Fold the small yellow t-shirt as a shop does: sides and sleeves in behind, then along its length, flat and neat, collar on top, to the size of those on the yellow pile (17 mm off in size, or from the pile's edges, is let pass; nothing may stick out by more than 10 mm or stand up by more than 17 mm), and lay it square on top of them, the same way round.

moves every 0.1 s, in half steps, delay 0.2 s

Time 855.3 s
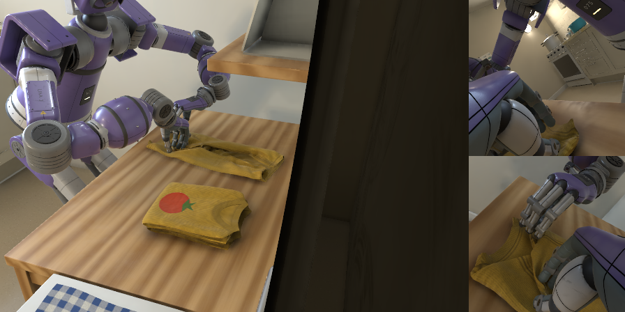C530 R458646516493599510544495590017t515531624i521563625m504563626r487563622e403605435 L454645545462585465564552557017t515469624i521437625m504437626r487437621e470596640

hold
Rm500501500 L499500503
L499502503t501501500
hold
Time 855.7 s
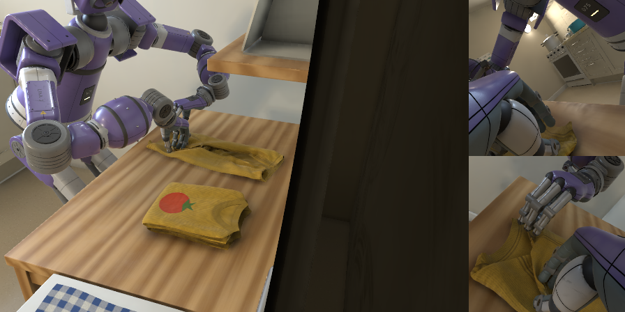C530 R458646516493599510544495590017t515531624i521563625m504563626r487563622e403605435 L454645547462585465564552557017t515469624i521437625m504437626r487437621e469595641

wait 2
Lt501502501
R500498500 L500498500
R500492500 L500492500502498499500
R500486500 L500486500501496497500
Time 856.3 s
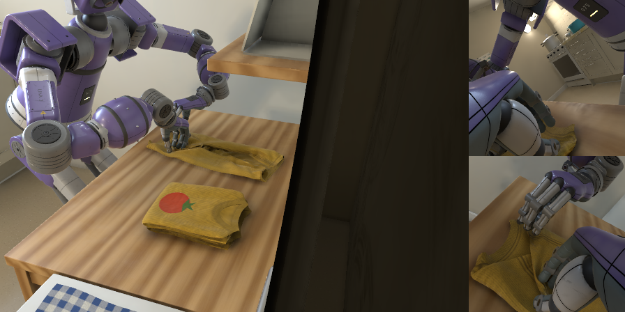C530 R458646516493599510544495590018t515531624i521563625m504563625r487563622e403605435 L454645547462585465564552557017t515469624i521437625m504437626r487437621e469595641

R500480500 L500482500503494497500
R500478500 L500480500503494497500t500499500
R500482500m500499500 L498484501503496497500
R500488500 L500490500503496497500
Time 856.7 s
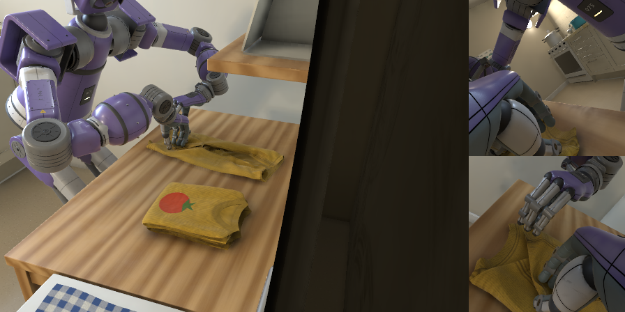C530 R458642516493599510544495590018t515531624i521563625m504563626r487563622e403604435 L454641547465587466562549561018t515470625i521437625m504437626r487437621e468593643

R496494501 L500494500503496497500
R492498501498500501500 L501498504505496496500
R485500500 L502500506511494494500
R479500500 L504498505514492491500e500480506
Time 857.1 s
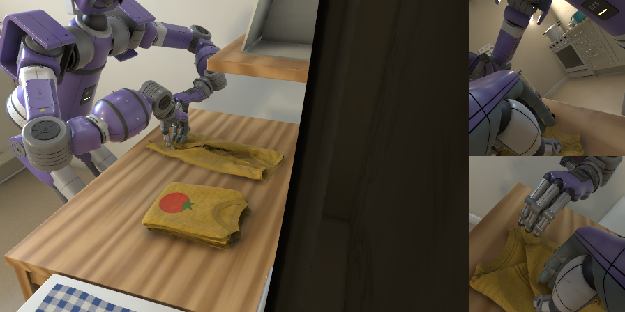C530 R457640516492599509544495590017t515531624i521563625m504563626r487563622e403603434 L454640547468589467562546564017t516469625i521437625m504437626r487437621e467591644

R475500500499500503500 L504498507516490491500
R472500498 L505498509518488490500
R470502499498500501500 L505498509520486489500
R468500500498500501500 L505498509522486489500
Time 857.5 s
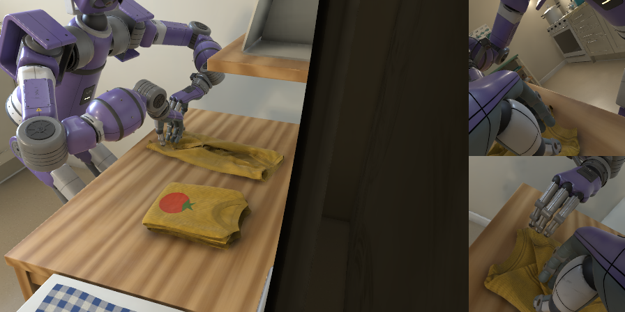C530 R452640516492599508544497590017t515531624i521563625m504562626r487563622e400603433 L455640549476594476559533573017t516469625i521437625m504437626r487437621e467587646

R468500500 L505500509524484490500
R470500499498500501500 L504500507522484491500
R472500498496500501500 L504500507520486491500
R475502500 L502502508519488494500
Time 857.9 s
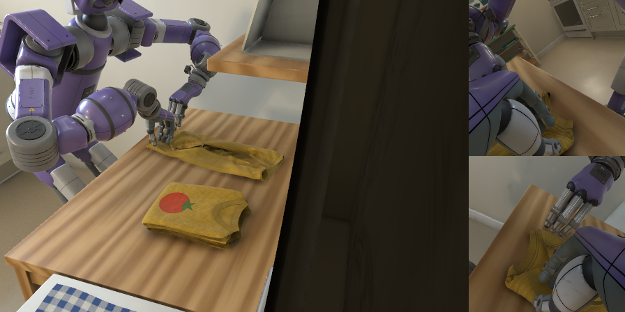C530 R445640516491599507544498590017t515531624i521563625m504562626r487563622e396602431 L457640552486599490552516584017t516469625i521437625m504437626r487437621e467585646

R477502501499500503500 L504502505518490496500
R481502500 L501504504514492498500
R489502497 L501504504510494497500
R494504500 L501506502506496498500
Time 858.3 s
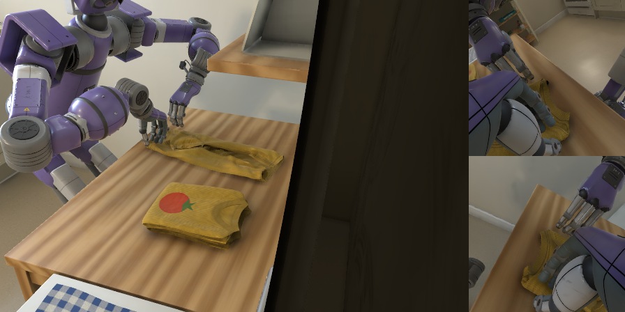C530 R440641516490599505544500590017t515531624i521563625m504562626r487563622e393602430 L458640553489599502545503589017t516469625i521437625m504437626r487437621e469584645

R496508501 L500512500
R500514500 L500518500
R502520499 L502522499
R500522500 L500520500
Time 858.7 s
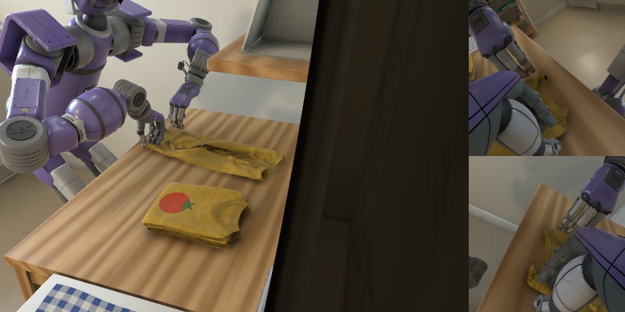C530 R439643516490599505544500590017t515531624i521563625m504562626r487563622e392602430 L458643554490599505544500590017t516469625i521437625m504437626r487437621e469585644

R500518500 L500516500
R500512500 L500510500
hold
R500496500 L500498500
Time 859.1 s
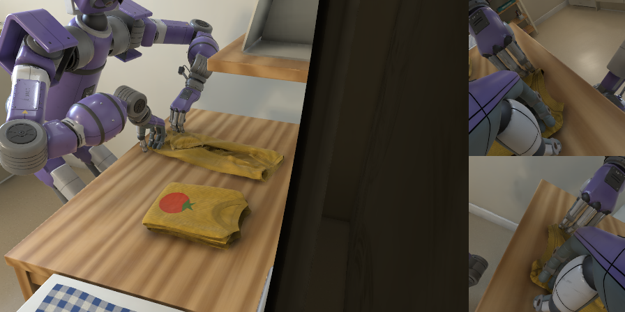C530 R439646516490599505544500590017t515531624i521563625m504562626r487563622e391604431 L458646554490599505544500590017t516469625i521437625m504437626r487437621e469586644

R502486499m500501500 L502486499
R504478499e511484494 L504476499e501484497
R505474496 L506472498
R514478491 L515478493
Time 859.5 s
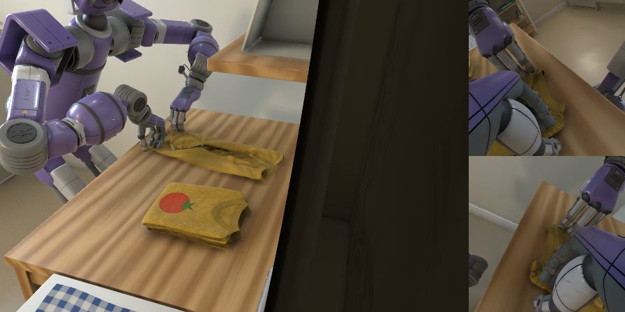C530 R439644516490599505544500590018t515531624i521563625m504563626r487563622e392602430 L458644553490599505544500590017t516469625i521437625m504437626r487437621e469585644

R529488480 L531488484
R541496472 L543498476
R545498469 L546500475
R536502474 L538502480
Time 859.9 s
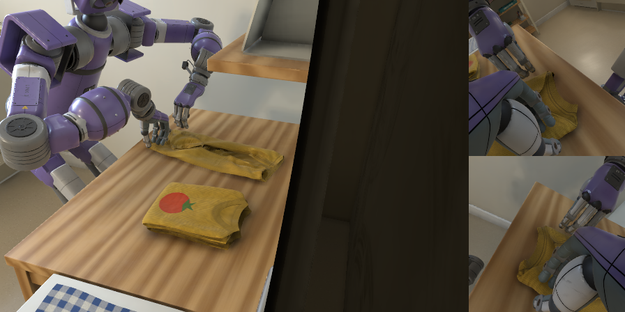C530 R445641512490599505544500590018t515531624i521563625m504563626r487563622e394600430 L464641550490599505544500590017t516469625i521437625m504437626r487437621e472584641

R520508485 L524508488
R509514495 L509516495
R504522499 L504522499
R502524499 L504522499
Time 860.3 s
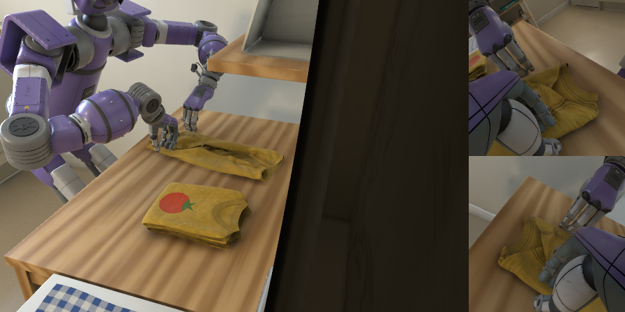C530 R450642508490599505544500590018t515531624i521563625m504563626r487563622e395600430 L470642547490599505544500590017t516469625i521437625m504437626r487437621e475586637

R502518499 L502518499
R502512499 L500512500
hold
R500496500m500499500 L502496499
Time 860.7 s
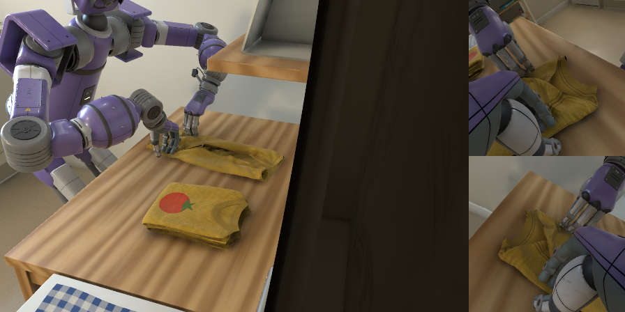C530 R451646508490599505544500590018t515531624i521563625m504563626r487563622e395602431 L470646547490599505544500590017t516469625i521437626m504437626r487437621e475587637

R499484498 L502486499
R503476497 L504476499
R506474498 L506472498
R506478498 L506478498
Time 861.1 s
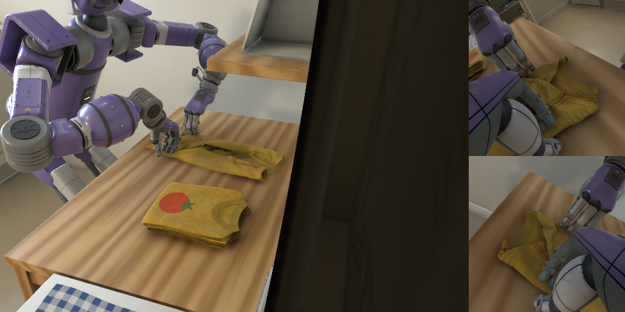C530 R451643508490599505544500590017t515531624i521563625m504563626r487563622e395601431 L471644547490599505544500590017t516469625i521437626m504437626r487437621e475586637

hold
hold
hold
R522500489 L520500489e510494486
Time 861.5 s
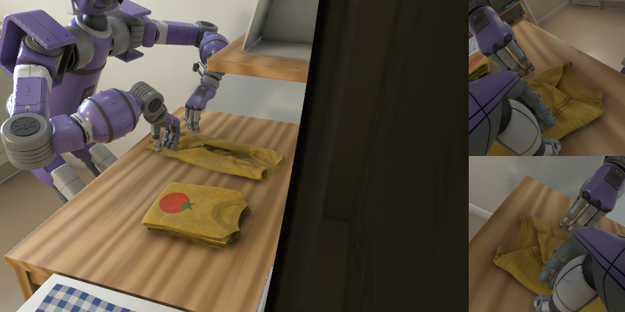C530 R452641507490599505544500590017t515531624i521563625m504563626r487563622e396600430 L471641547490599505544500590017t516469625i521437626m504437626r487437621e475585637

R541500478 L539500479
R546500475 L548502474
R543502476 L545502477
R529506485 L529506486
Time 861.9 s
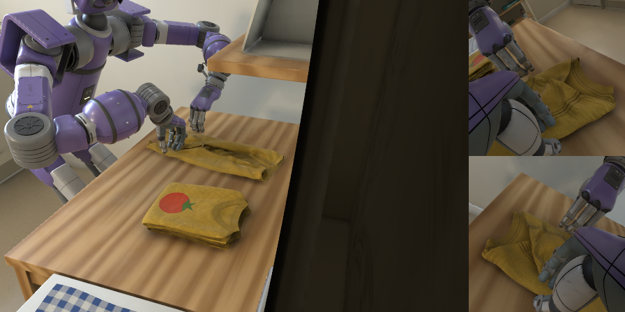C530 R459641504490599505544500590017t515531624i521563625m504563626r487563622e399600431 L478641543490599505544500590017t516469625i521437626m504437626r487437621e478585632

R512512492 L513512494
R505520496 L505518496
R504522499 L504522499
R502520499 L502520499
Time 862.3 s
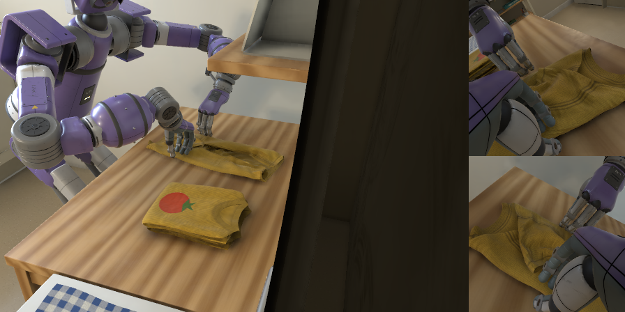C530 R463643501490599505544500590017t515531624i521563625m504563626r487563622e400601432 L482643541490599505544500590017t516469625i521437626m504437626r487437621e480587629

R500516500 L500516500
L500508500
R500500500
R502490499 L502490499
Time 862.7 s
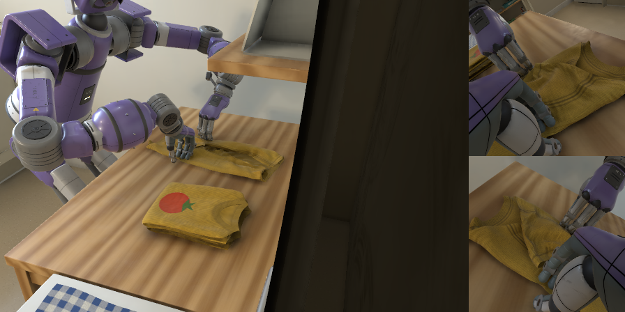C530 R463647501490599505544500590017t515531624i521563625m504563626r487563622e400602433 L483646541490599505544500590017t516469625i521437625m504437625r487437621e480588629

R504478499e507484496 L504480499
R505474496 L506474498
R509474495 L509474495
R524484488 L524484488
